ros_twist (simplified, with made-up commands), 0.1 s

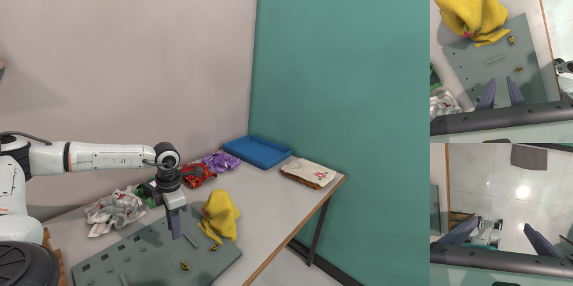R 416 -145 415, 0 0 -100, 0 -100 0, 128. L 335 491 115, 0 0 -100, -21 -98 0, 30. Base. Head 49 24. Camera 131 69 614, 60 69 -41, 75 -66 0

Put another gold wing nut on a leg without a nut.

right_twist: {linear: {x: 0.000, y: 0.000, z: 0.000}, angular: {x: 0.00, y: 0.00, z: 0.00}}
right_gripper: {position: 0.128}
left_twist: {linear: {x: 0.175, y: -0.138, z: -0.049}, angular: {x: -0.01, y: 0.03, z: 0.39}}
left_gripper: {position: 0.030}
cmd_vel: {linear: {x: 0.000, y: 0.000}, angular: {z: 0.00}}
head: {pan: 0.00, tilt: 0.00}
